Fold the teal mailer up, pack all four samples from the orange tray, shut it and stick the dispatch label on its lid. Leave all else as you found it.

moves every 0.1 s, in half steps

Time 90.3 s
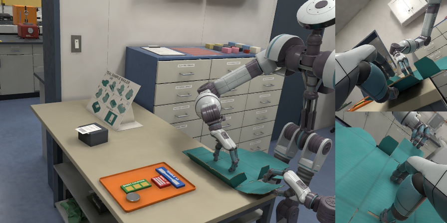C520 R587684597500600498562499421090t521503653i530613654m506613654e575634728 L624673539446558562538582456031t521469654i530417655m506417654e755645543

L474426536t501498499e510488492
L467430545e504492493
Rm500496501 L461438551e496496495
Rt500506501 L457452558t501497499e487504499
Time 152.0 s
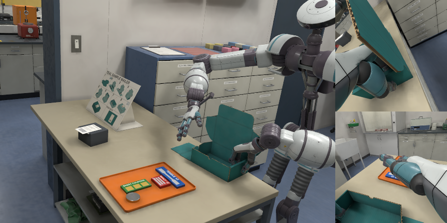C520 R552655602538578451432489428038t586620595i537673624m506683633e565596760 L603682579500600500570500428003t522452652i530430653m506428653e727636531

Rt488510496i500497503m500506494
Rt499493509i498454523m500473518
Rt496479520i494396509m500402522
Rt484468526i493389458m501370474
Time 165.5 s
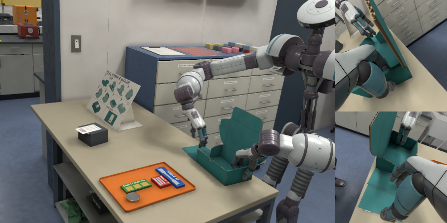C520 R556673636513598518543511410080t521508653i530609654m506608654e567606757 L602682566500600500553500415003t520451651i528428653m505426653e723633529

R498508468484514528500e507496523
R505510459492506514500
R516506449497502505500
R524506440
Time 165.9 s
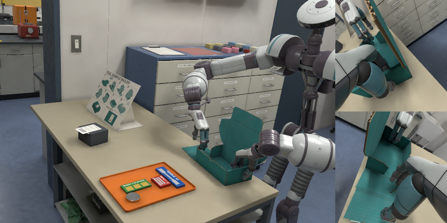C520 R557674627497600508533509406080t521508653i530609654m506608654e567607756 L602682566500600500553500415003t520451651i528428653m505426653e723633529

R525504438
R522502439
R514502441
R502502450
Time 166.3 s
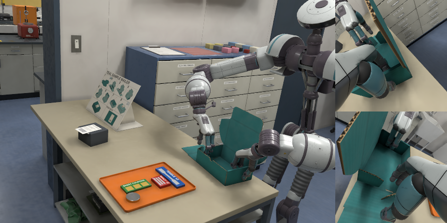C520 R562674615497600508533509406080t521508653i530609654m506608654e565611745 L602682566500600500553500415003t520450651i528428653m505426653e723633529

R493502464
R493500484
R496498507
R493494535e502484536
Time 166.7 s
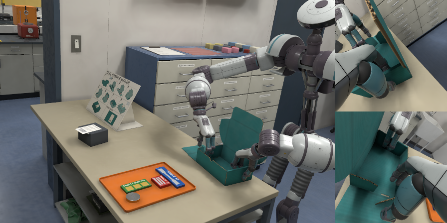C520 R562674611497600508533509406080t521508653i530609654m506608654e565611742 L602682566500600500553501415003t520450651i528428653m505426653e723633529

R486492559
R474490573
R466492578497500498500
R461486579485498494500
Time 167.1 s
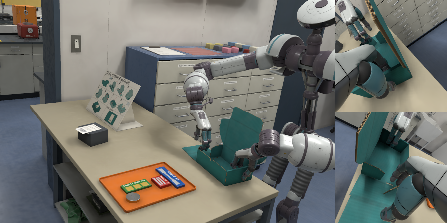C520 R557671626497600507533507406081t521508653i530609654m506609654e567607756 L602682566500600500553501415003t520450651i528428653m505426653e723633529

R463482576472496488500
R471470553459494483500
R483460525452492479500
R491458507457494482500e529512538
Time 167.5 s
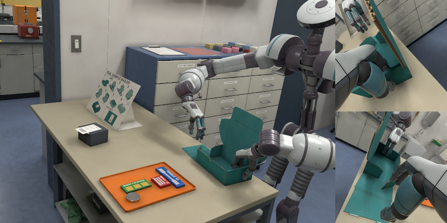C520 R552664636508597479537478410081t521508653i530608655m506609654e575607773 L602682566499600500553500415003t520451651i528428653m505426653e723633529

R496464500468496488500
R498478496483498493500
hold
R499502495
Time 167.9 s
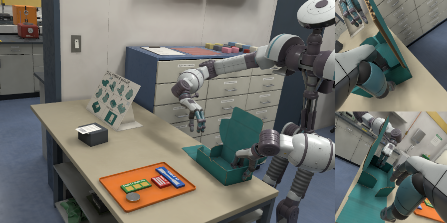C520 R552658636514593466536463415081t521508653i530608655m506609654e578608776 L602682566500600500553501415003t520450651i528428653m505426653e723633529

hold
R499502497502500501500
R499500497513500505500
R499500495529504510500
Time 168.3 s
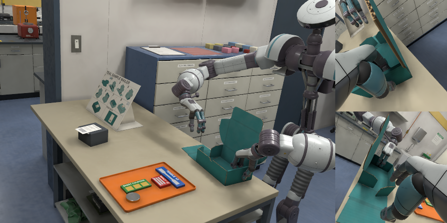C520 R552658636513594469537467413081t521508653i530608655m506609654e577607776 L602682566500600500553500415003t520451651i528428653m505426653e723633529

R502502489545506515500
R503510488552508519500
R499530486544508516500
R496552486531506511500e474498453
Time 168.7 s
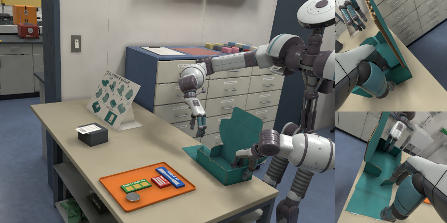C520 R552661635500600501534501406081t521508653i530608655m506609654e569601766 L602682566500600500553501415003t520450651i528428653m505426653e723633529

R500564488518502506500
R500558488
R505544484
R510526476
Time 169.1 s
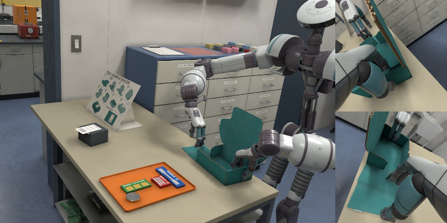C520 R553673633498600508533509406081t521508653i530608655m506609654e568605760 L602682566500600500553500415003t520450651i528428653m505426653e723633529

R518512462
R528508449
R531504439
R529504438
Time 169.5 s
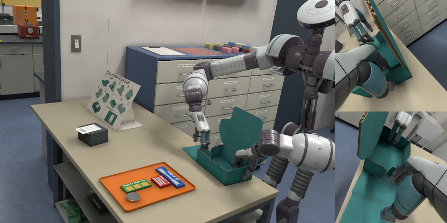C520 R558675623498600508533509406080t521508653i530608655m506608654e566608753 L602682566500600500553500415003t520450651i528428653m505426653e723633529

R521502440
R511502446e488506453
R500502453m499501500 Le500498500
R493502464
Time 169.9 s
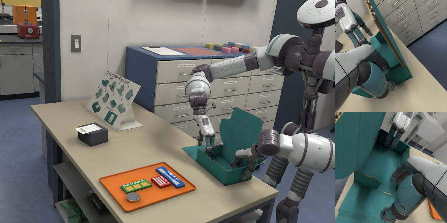C520 R562675612498600508533509406080t521508653i530608655m506608654e564610743 L602682566500600500553500415003t520450651i528428653m505426653e723632529

R496498491
R501496522
R492492549
R477490567
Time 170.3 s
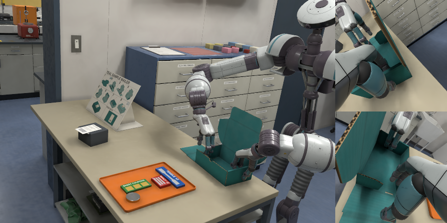C520 R561673615497600508533509406080t521508653i530608655m505609654e565609746 L602682566499600500553501415003t521450651i528428653m505426653e723632528

R466490578498500499500
R461490582495498497500
R463486578480496491500
R468478570462494485500
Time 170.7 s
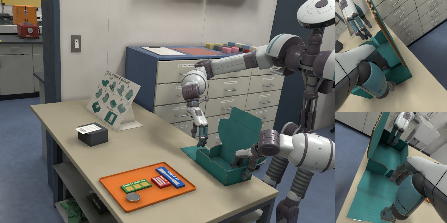C520 R554670632500600501534501406081t521508653i530608655m505609654e569605763 L602682566499600501553501415003t521450651i528428653m505426653e723632528

R476468549451492481500
R486456524448492479500e538514557
R492456509456494481500e528516535
R496464502467494485500
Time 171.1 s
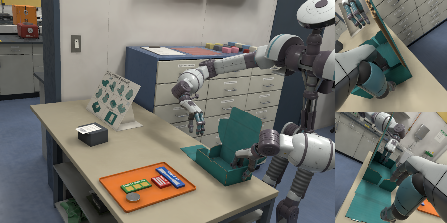C520 R552662638513595470537467413081t521508653i530608655m505609654e578607777 L602682566499600500553501415003t521450651i528428653m505426653e723632528

R496480500482496492500
hold
hold
R499502497
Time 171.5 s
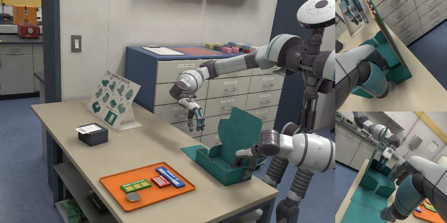C520 R552658638518590460537456418081t521508653i530608655m505609654e579609778 L602682566499600500553501415003t521450651i528428653m505426653e723632528

L501520498501500498500t504477491i501516494m501508497
L497514498506498501500t501492497i501506498m500503499
R497500498498500499500 L491506499514496508500t500501500i499500500m500499500
R493496508490498494500 L490498497524496514500i499499500
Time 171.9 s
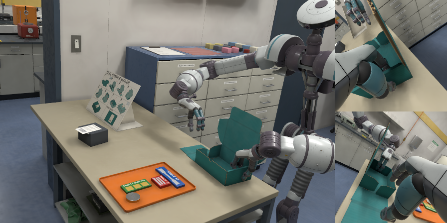C520 R551658638518590459537456418081t521508653i530608655m505609654e579609778 L601682566497600505554506416005t521452651i529427653m505425653e725633529

R491494523477494489500 L494492494533494519500i499499500m500499500
R487492539463490481500 L500490493537494524500t500500499i500499500
R485492545455488478500 L506494494538496527500t500502500i500497500m500498500
R484506539456490476500e536576482 L507498492539498528500t500504500i500496500m500496499
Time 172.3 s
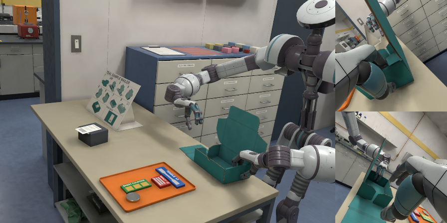C520 R549654644531574441535433434081t521508653i530608655m505609654e585617780 L600680566480593530553536423010t520454651i528424654m505423654e732638533

R486526529461494479500e542594464 L506500490542498527500
R491550516472496484500e544596456 L507504488542496527500t501503500i500499500
R496564507485498489500e542588453 L507504488539496528500i500501500m500500501
R502570501494498494500e538580451 L511506485539498528500t500501500i500502500m500501500
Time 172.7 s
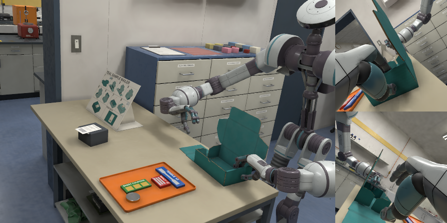C520 R547661648541556428528417451081t521508653i530608655m505609654e593635772 L601678564461575554544566439017t521458651i528421654m505419653e737649543

R503568499497500498500e530560457 L512504484539498528500
R503558499499500497500 L511506485534498522500t500498500
R503546499 L509506489525498517500i501504499m500501500
R503528499 L505504496515500511500t501497500
